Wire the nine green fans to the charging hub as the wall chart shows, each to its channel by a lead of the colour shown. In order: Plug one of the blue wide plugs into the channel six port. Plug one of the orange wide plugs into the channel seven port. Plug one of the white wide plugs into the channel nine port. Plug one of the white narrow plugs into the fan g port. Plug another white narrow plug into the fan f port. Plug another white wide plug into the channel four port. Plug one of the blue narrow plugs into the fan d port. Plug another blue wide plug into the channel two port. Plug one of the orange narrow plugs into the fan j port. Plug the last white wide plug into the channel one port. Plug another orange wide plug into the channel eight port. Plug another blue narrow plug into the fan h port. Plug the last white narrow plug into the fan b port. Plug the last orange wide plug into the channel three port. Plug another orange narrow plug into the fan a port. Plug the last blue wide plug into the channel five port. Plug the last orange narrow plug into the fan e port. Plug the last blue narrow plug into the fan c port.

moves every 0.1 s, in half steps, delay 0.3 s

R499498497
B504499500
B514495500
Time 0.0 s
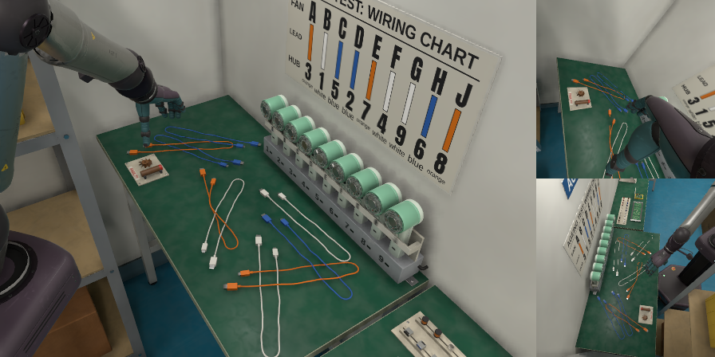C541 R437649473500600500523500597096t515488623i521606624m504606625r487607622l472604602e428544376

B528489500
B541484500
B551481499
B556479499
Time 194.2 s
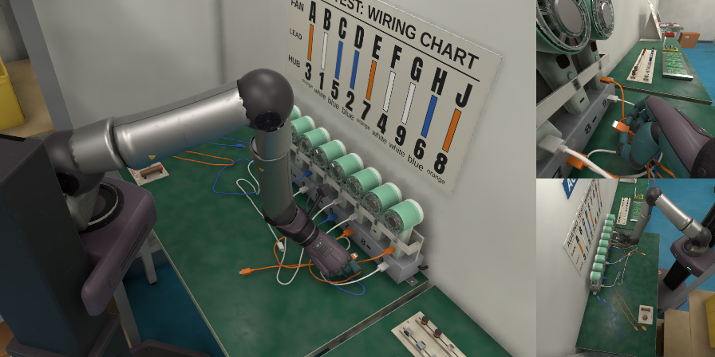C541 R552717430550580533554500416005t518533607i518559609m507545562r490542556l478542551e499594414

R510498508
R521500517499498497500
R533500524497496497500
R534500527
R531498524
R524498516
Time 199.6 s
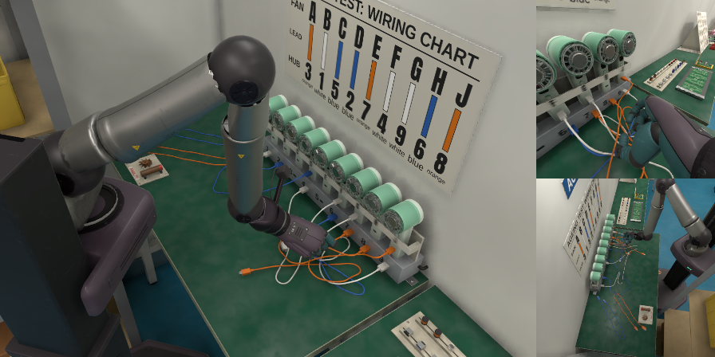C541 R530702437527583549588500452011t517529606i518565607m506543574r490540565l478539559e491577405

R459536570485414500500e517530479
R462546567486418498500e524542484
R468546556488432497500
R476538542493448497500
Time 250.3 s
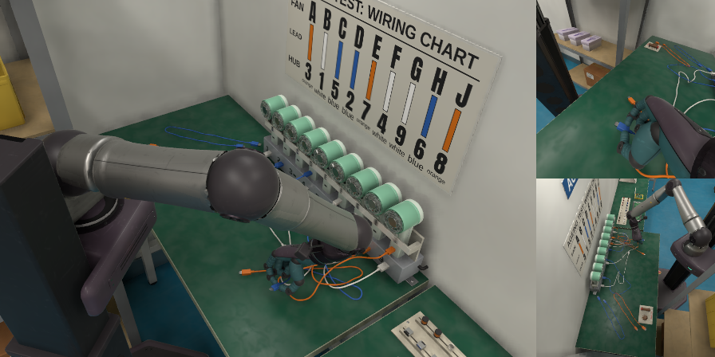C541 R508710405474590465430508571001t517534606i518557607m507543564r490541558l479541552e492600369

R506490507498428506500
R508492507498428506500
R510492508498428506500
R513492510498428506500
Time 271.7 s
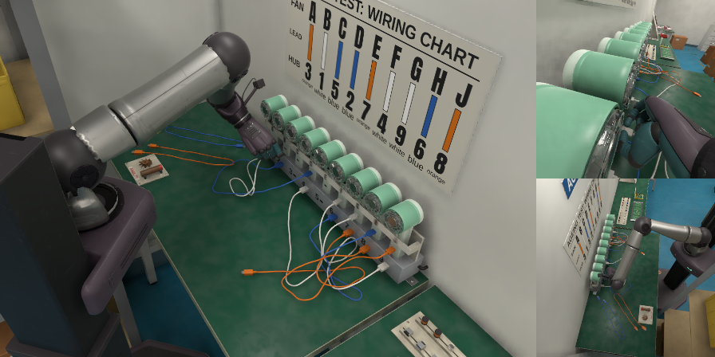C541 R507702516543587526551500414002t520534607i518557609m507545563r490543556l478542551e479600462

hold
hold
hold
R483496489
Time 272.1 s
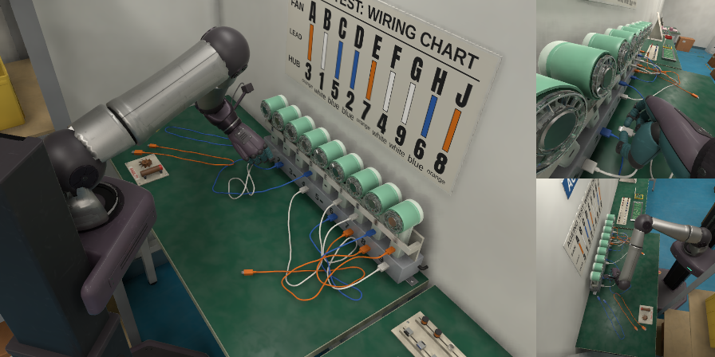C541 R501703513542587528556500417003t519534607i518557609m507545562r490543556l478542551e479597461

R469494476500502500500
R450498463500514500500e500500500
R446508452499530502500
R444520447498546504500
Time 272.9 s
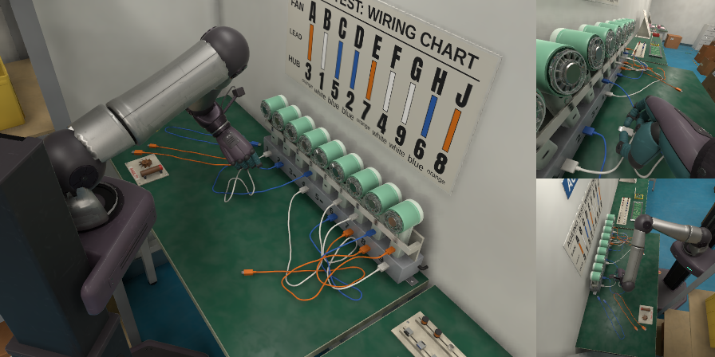C541 R493703505544587522545500411003t519533607i518557609m507545562r490543556l478542551e479598461

R454534444500568506500t502514492i497487490
R455534445500568504500t503512494i501489492m500500499
R457534446500566504500t503509495i501491494
R466538445500562504500t502511494i500490493
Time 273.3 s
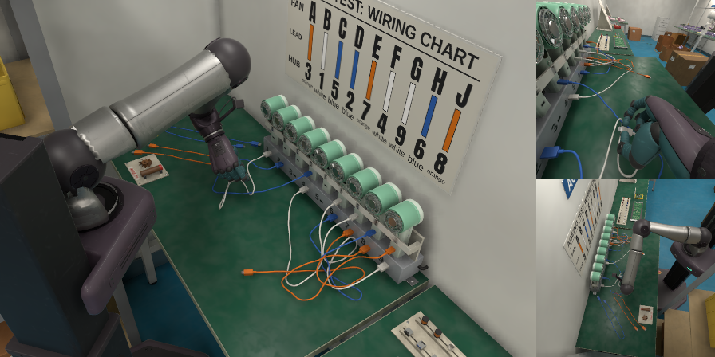C541 R485709496547588505510500401002t517534607i520556609m507545563r490543556l478542551e480605463

R475540449500556504500t502510495i500492495
R498536456501538503500i501492495
R518530466m500500501e525528471
R532520474e521518474
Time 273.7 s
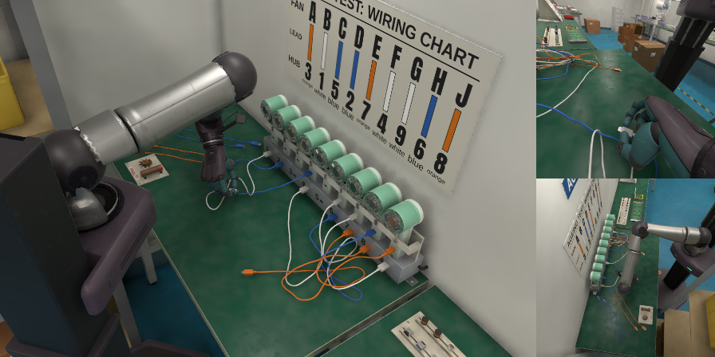C541 R478715487544589488473500404003t518533607i519556608m507545562r490543556l478542551e483611461

R534512479e515508480
R525506486
R514504493500500500500t500512494i501490495
Rt501514493i502488493
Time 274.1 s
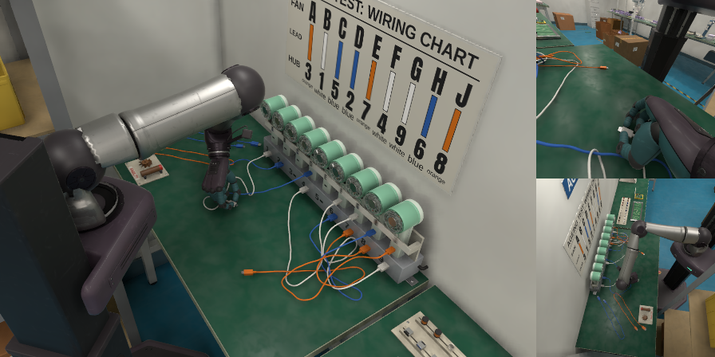C541 R479720480540590481457500410003t518533607i520556608m507545563r490543556l478542551e487616456

Rt501515492i502486492
Rt502517491i504484491
Rt502518489i504483489
R501500498t502519489i504482489
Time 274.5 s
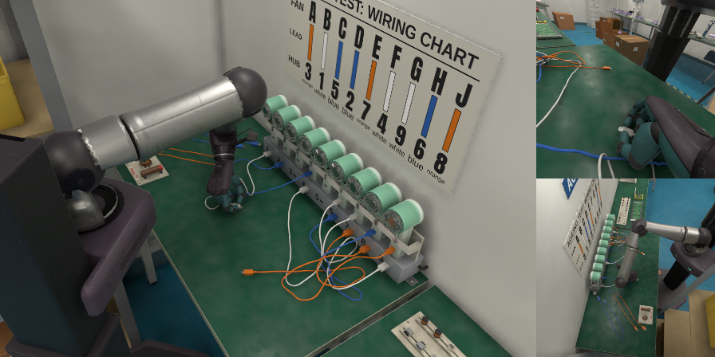C541 R482721479540590481457500410003t518534607i518557608m507545563r490543556l478542551e488615455

hold
Ri504482488
R501500498
hold
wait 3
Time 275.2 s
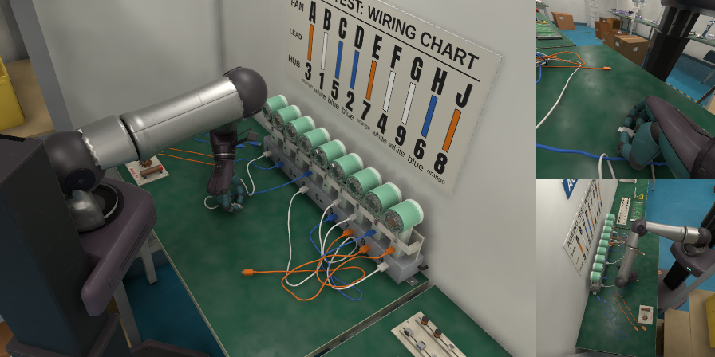C541 R482721479540590481457500410003t517534607i518557609m507545563r490543556l478542551e488615455

hold
hold
R499498497
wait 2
R498500499t502516491i503487491m500499502r500499502l500499501
Rt501507496i501496496m500498507r500497504l501498505
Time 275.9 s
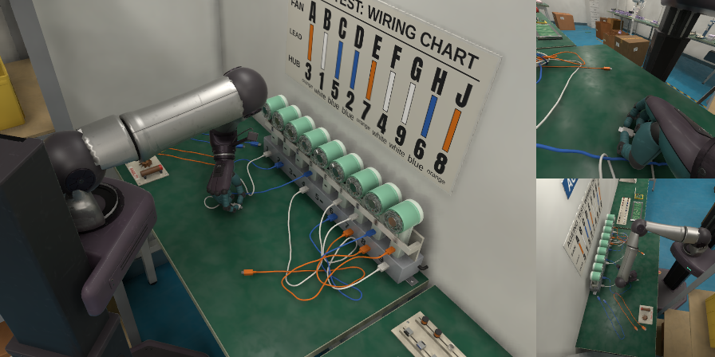C541 R482720479540590481457500410003t517534607i519557609m507545563r490543556l478542551e488615455

Rt500500499i499504499m500499507r500497510l501497506
Rt500498499i499505499m500500506l501499505
Rt500498500i499506500
Ri500503500m499500502l500500502
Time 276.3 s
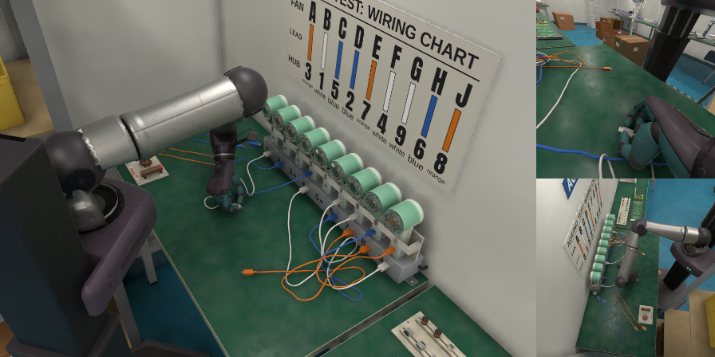C541 R482720479540590481457500410002t517534607i518557608m507544565r490542557l478541552e488615455

Rm499500502
Ri500499500m500500502l500500502
Rm500500502
Rm500500502l501500501
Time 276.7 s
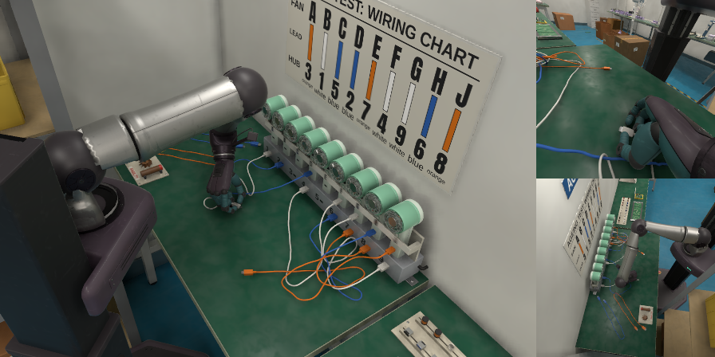C541 R482721479540590481457500410006t517532606i518563608m507544571r490540566l478540557e488615455

R498502499502502501500
R497506503
R493506506501504503500
R491506507
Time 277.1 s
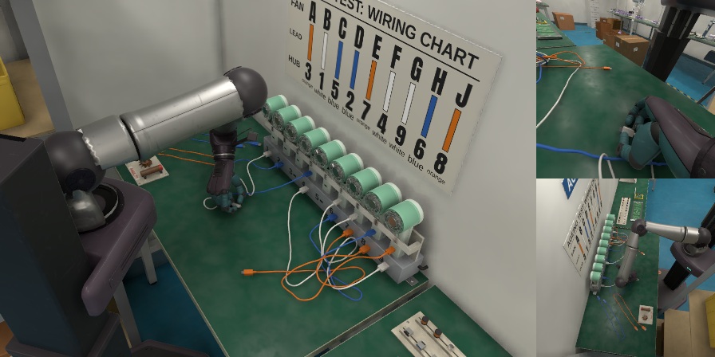C541 R482721479540590481457500410006t517532607i518562608m506543574r490540566l478540559e488615455

R491504505501502503500
hold
hold
hold
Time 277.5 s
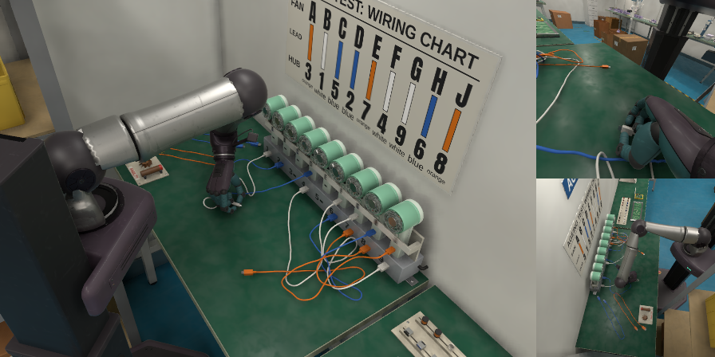C541 R481722480539590481456500410006t517532607i518562608m506543574r490540566l479539559e488616455

R498498499507498503500
R497496501516496509500
R497494501521494511500t499500500
R497494501523494512500
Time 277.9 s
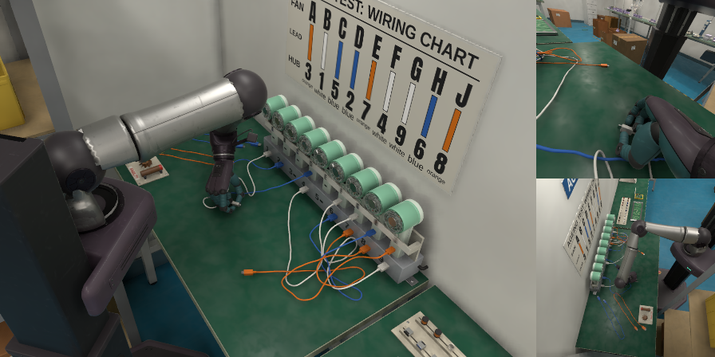C541 R481722480538591481455500411006t518532606i518562608m506543574r490540566l479539559e488617455

R497494501519496508500
hold
hold
Rt500505500i500495500
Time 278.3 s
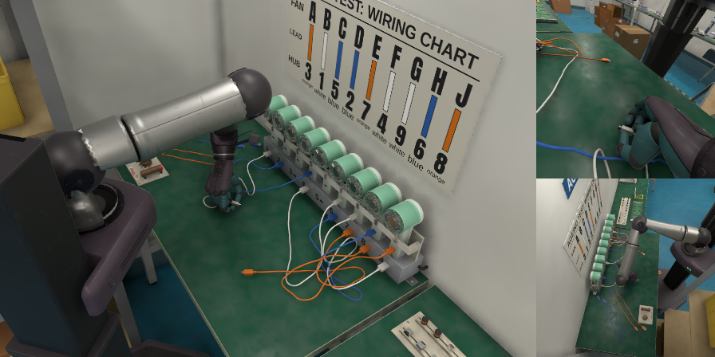C541 R480722481534594491458507410006t517532606i518562608m506543574r490540566l479539559e491614451

hold
hold
Ri500495500
Rt500498500
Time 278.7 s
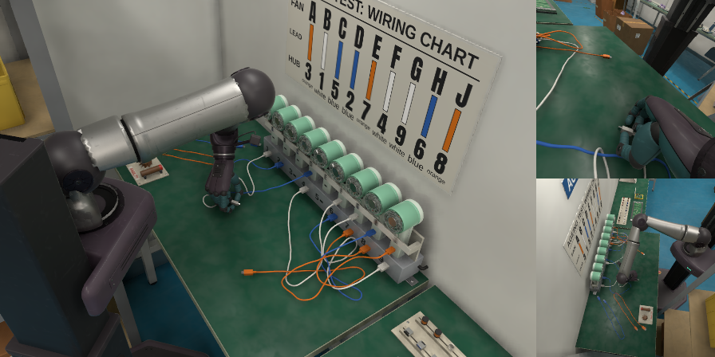C541 R480721482532595496458510410005t517533606i518561608m506543574r490540566l479539559e492612448

Rt501500498i501496498
Rt501510494i502490494m500500497r500500497l500500498
Rt502517490i503485490
Rt502518490i503485490m500500497l501500497
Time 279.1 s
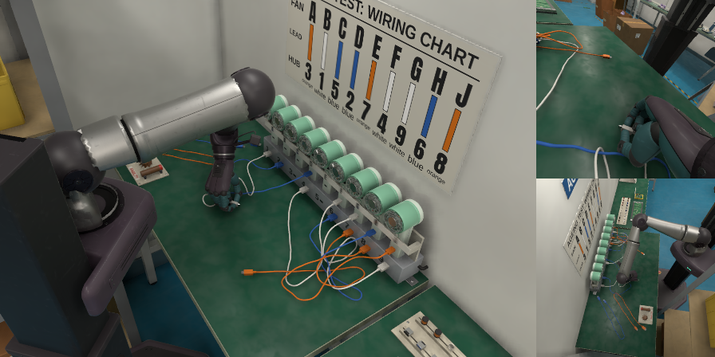C541 R480721482532595496458510410000t517536607i518556609m506543574r490540566l479539559e492612448

Ri503484490m500500497r500500497
Rm500500497l501501498
Rm500500497r500500497l500500498
Rt502518489i503483489m500500497r500500497l500500498
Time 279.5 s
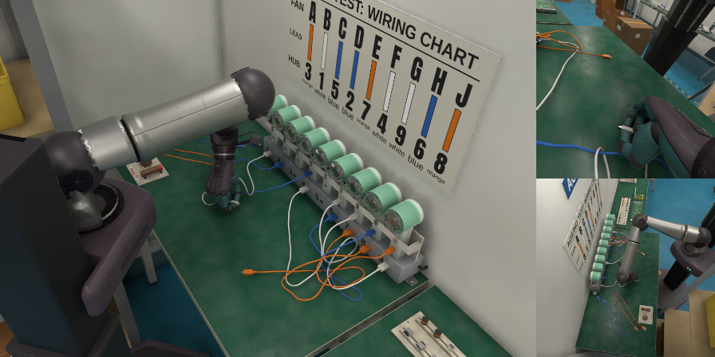C541 R480721482532595496458510410000t517536606i519555607m506544571r490540563l479539557e492612448

R501500498
Rm500500497r500501497l500501498
Rt503519488i504483488m500500497l500501498
hold
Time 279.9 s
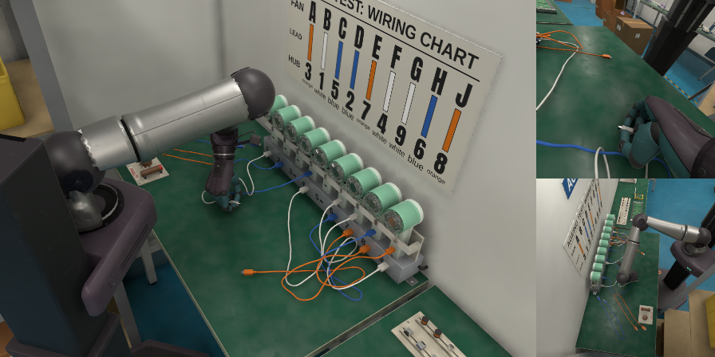C541 R480721482532595496458510410000t517536607i519554608m506544568r490540560l479540554e492612448

hold
R506494485503502497500m500501499r500501499l500501499
R512490470509504495500
R521490453514508493500
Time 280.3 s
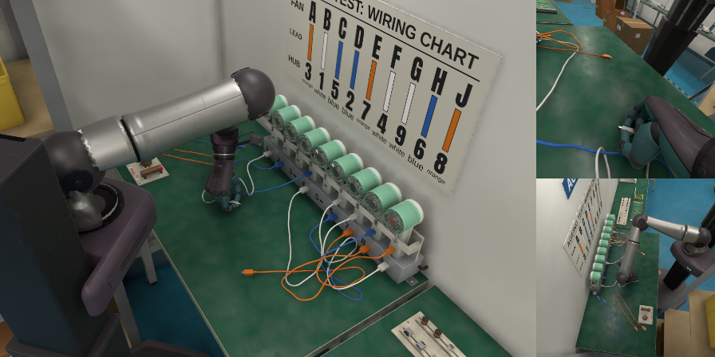C541 R480721482532595496458510410000t517536607i519554608m506544564r490541558l478541552e492612448

R526490441517512490500m500501499r500501499
R530494432520514489500
R532496427521516487500
R533500423521516487500
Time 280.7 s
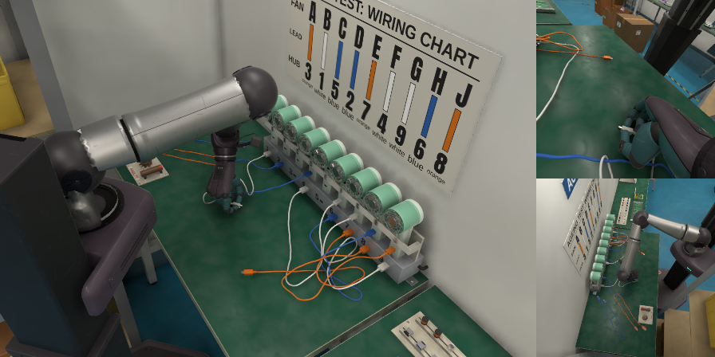C541 R482720478534594499457514411000t517536607i519554608m506545563r490541557l478542551e494609444

R533500423521516485500e516464418
R533500423521516485500e513468421
R532500427519514484500e509468426
R526502435517512485500
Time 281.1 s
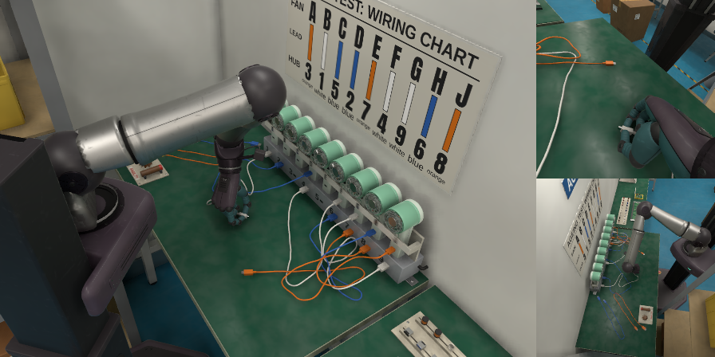C541 R487720467541591506451527417000t517536607i519554608m506545562r490542556l478542551e497603433

R522504446513510488500
R517504457511510489500
R514506465507508492500
R511506474
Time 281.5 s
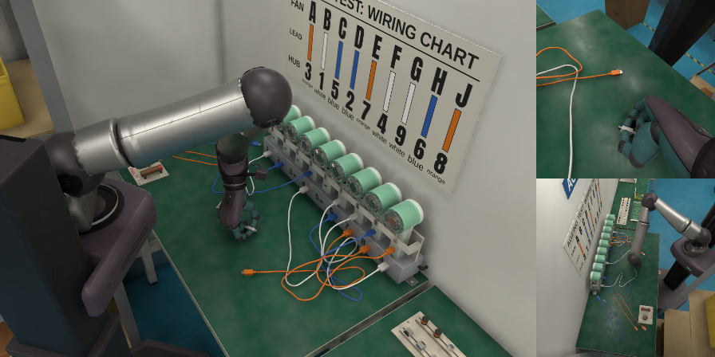C541 R493720456550586512448541425000t517536607i519554608m506545562r490542556l478542551e499597421

R506506485503502497500
hold
hold
hold
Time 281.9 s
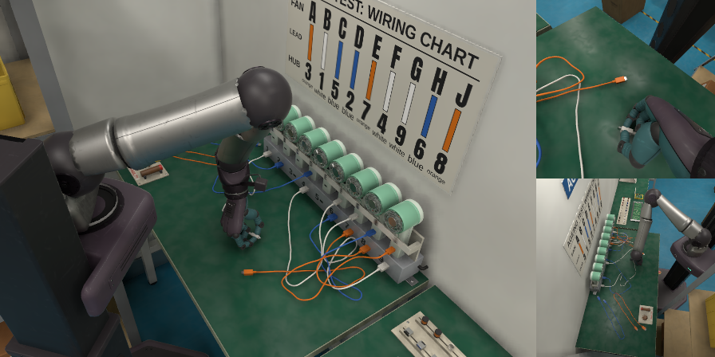C541 R495720450554583513446547430000t517535607i519554608m506545562r490542556l478542551e498595416

R499508497489504511500t502516491i503488491r500501500
R496506500478510521500t501506497i501496497
R491506501473512528500t500499500i500501500r500499500
R487504499476510527500r500499500
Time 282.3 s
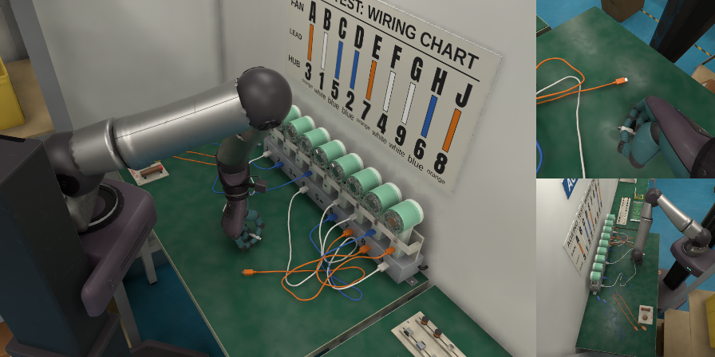C541 R496719449555583514446547430000t517535607i519553608m506545562r490542556l478542551e498595415

R486502497480508522500t500497500i500503500
R488500493484508517500t500499500i500501500
R488500493488506514500t500492499i499510499m500499502r500500501l500499501
R488500493491504511500t500491500i498511500m500499505r500498503l500500503
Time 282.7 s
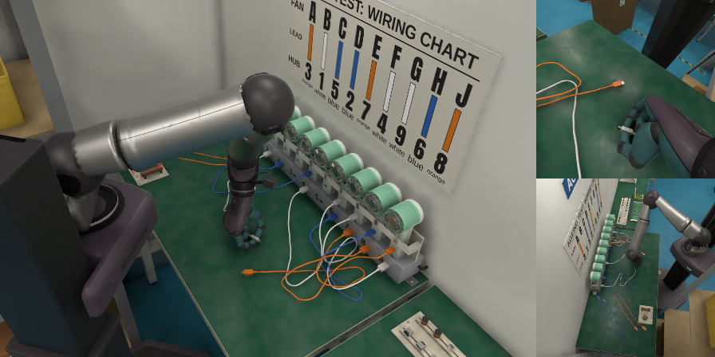C541 R495721449544590500437531429001t517534607i519554608m506545562r490542556l478542551e499599417

Rt500494500m500499506r500499506l500499504
R495500496497502503500t500499500i499504500m500500506l501497504
Rt500502500m500500506r500500503l501498504
Rm500500505r500500502l501499504
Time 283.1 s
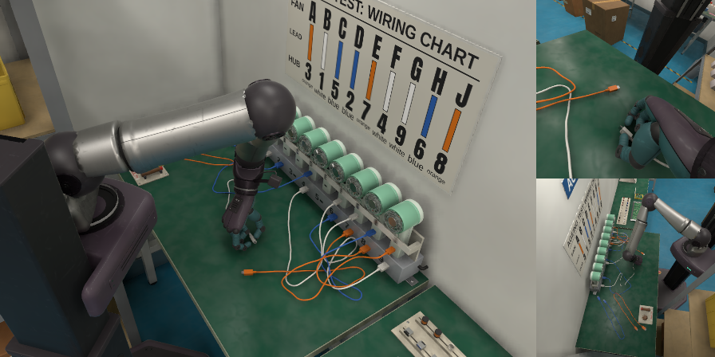C541 R493721447535593492432520429012t517527607i518563608m506544564r490541557l478541552e500602418

Rm500499504r500500502
Rt500501499r500500502
R498498499m500500501r500500502l500500501
Rr500500502
